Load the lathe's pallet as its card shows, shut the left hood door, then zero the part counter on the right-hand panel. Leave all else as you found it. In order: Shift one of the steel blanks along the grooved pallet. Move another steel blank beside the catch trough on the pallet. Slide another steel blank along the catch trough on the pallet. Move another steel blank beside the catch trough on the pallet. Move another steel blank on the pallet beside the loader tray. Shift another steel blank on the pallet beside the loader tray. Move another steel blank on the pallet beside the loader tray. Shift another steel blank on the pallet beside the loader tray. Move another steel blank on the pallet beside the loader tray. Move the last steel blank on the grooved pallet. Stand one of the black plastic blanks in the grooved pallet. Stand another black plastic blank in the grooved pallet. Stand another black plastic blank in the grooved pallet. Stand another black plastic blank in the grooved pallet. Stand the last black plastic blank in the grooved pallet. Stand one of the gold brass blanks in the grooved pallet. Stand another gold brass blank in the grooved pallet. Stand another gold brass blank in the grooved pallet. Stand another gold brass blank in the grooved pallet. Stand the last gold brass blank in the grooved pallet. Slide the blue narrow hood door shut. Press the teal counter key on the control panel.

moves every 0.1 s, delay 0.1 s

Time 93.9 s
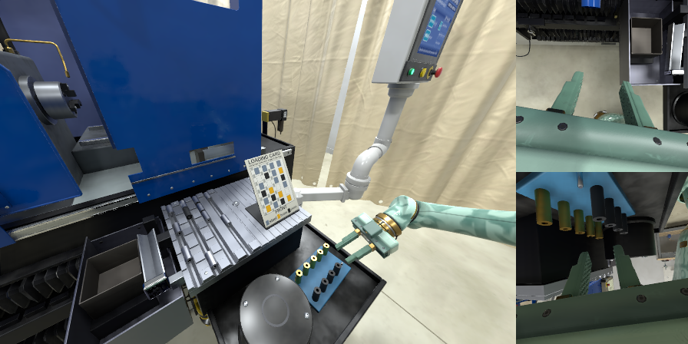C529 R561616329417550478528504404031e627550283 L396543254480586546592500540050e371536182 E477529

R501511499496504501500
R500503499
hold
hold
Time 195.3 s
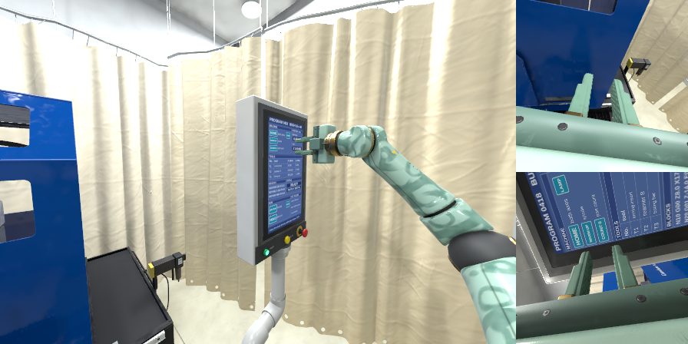C505 R533491402443501582501600499028e600543321 L379552304450534580584499554025e374570207 E466505

done
